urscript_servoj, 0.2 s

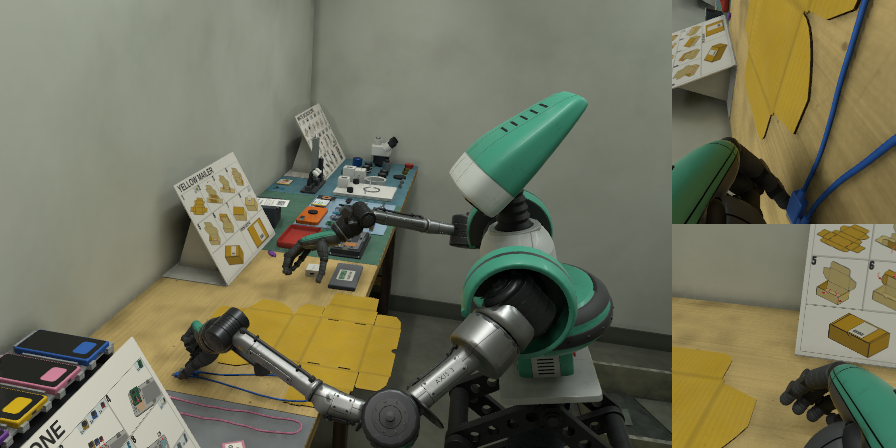R joints 41 63 -25 117 61 -53 56, 575 -204 867, 13 55 -82, 99 -13 7, 76, tips 15 1 124, 21 93 126, 4 92 125, -13 92 122, -27 91 108. L joints 58 36 -29 80 71 -60 -84, 702 218 815, 64 8 -77, -10 99 1, 14, tips 15 -27 124, 15 -65 125, 6 -45 63, -10 -43 56, -22 -42 51. Torso joints 152. Base. Camera 205 1251 1540, 18 -92 -33, -97 -22 6
servoj([0.7196, 1.1031, -0.4418, 2.0337, 1.0723, -0.9196, 0.9848]) # right
rq_move(53) # right
set_thumb([0.015, 0.001, 0.124]) # right
set_index([0.021, 0.093, 0.126]) # right
set_middle([0.004, 0.092, 0.125]) # right
set_ring([-0.013, 0.092, 0.122]) # right
set_little([-0.027, 0.091, 0.108]) # right
servoj([1.0071, 0.6341, -0.5028, 1.4048, 1.2406, -1.0522, -1.4598]) # left
rq_move(219) # left
set_thumb([0.015, -0.027, 0.124]) # left
set_index([0.015, -0.065, 0.125]) # left
set_middle([0.006, -0.045, 0.063]) # left
set_ring([-0.010, -0.043, 0.056]) # left
set_little([-0.022, -0.042, 0.051]) # left
set_torso([0.152])
set_base([0.000, 0.000, 0.0000])

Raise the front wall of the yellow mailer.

servoj([0.7207, 1.1017, -0.4427, 2.0323, 1.0723, -0.9203, 0.9840]) # right
rq_move(52) # right
set_ring([-0.012, 0.093, 0.122]) # right
set_little([-0.028, 0.094, 0.107]) # right
servoj([1.0673, 0.5885, -0.5137, 1.2933, 1.2484, -1.0556, -1.5175]) # left
rq_move(255) # left
set_thumb([0.017, -0.037, 0.122]) # left
set_index([0.017, -0.055, 0.122]) # left
set_middle([0.006, -0.045, 0.064]) # left
set_ring([-0.011, -0.042, 0.056]) # left
set_little([-0.021, -0.041, 0.052]) # left
